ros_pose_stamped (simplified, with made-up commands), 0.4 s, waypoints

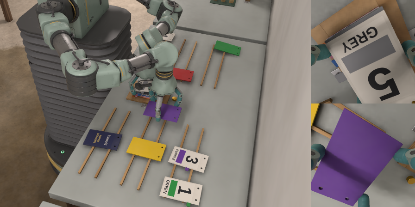R 485 -275 93, 1 0 -100, -2 100 0, 94, tips 0 -63 147, 45 27 147, -44 26 146. L 381 -149 38, 0 1 -100, 0 100 1, 96, tips 0 63 146, 46 -27 147, -45 -27 147. Base. Camera 717 -1149 968, -21 69 -69, 95 30 2
right_pose: {position: {x: 0.4852, y: -0.2749, z: 0.0929}, orientation: {x: -0.010, y: 1.000, z: 0.002, w: 0.003}}
right_gripper: {position: 0.0944}
right_thumb: {thumb_x: 0.0000, thumb_y: -0.0625, thumb_z: 0.1466}
right_index: {index_x: 0.0447, index_y: 0.0268, index_z: 0.1465}
right_middle: {middle_x: -0.0437, middle_y: 0.0263, middle_z: 0.1464}
left_pose: {position: {x: 0.3808, y: -0.1489, z: 0.0378}, orientation: {x: 0.000, y: -1.000, z: -0.003, w: 0.001}}
left_gripper: {position: 0.0962}
left_thumb: {thumb_x: 0.0000, thumb_y: 0.0626, thumb_z: 0.1462}
left_index: {index_x: 0.0457, index_y: -0.0271, index_z: 0.1465}
left_middle: {middle_x: -0.0453, middle_y: -0.0267, middle_z: 0.1465}
base: {forward: 0.0000, left: 0.0000, turn_left: 0.000}

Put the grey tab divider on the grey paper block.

right_pose: {position: {x: 0.4851, y: -0.2748, z: 0.0930}, orientation: {x: -0.010, y: 1.000, z: 0.002, w: 0.003}}
right_gripper: {position: 0.0907}
right_thumb: {thumb_x: 0.0000, thumb_y: -0.0591, thumb_z: 0.1470}
right_index: {index_x: 0.0446, index_y: 0.0255, index_z: 0.1465}
right_middle: {middle_x: -0.0430, middle_y: 0.0234, middle_z: 0.1463}
left_pose: {position: {x: 0.3806, y: -0.1491, z: 0.0366}, orientation: {x: 0.000, y: -1.000, z: -0.002, w: 0.001}}
left_gripper: {position: 0.0998}
left_thumb: {thumb_x: 0.0000, thumb_y: 0.0649, thumb_z: 0.1462}
left_index: {index_x: 0.0477, index_y: -0.0282, index_z: 0.1465}
left_middle: {middle_x: -0.0473, middle_y: -0.0278, middle_z: 0.1465}
base: {forward: 0.0000, left: 0.0001, turn_left: 0.000}
